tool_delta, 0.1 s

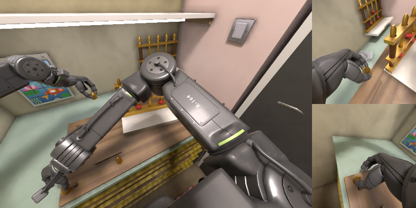R -312 421 76, -10 94 -33, -95 0 31, 34, tips 13 16 104, 20 63 105, 5 63 105, -8 34 56, -18 32 50. L -288 284 382, 34 94 -2, -4 0 -100, 18, tips 13 -23 105, 19 -53 105, 5 -53 104, -8 -35 47, -18 -35 43. Base. Camera 490, 0 67 74, 100 0 0

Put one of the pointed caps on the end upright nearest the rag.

R500500500500500500501t500500500m500500500r500500500l499500500 L565486473500500500485t500489497i499506498m501505498r500500500l500500500 B500500500
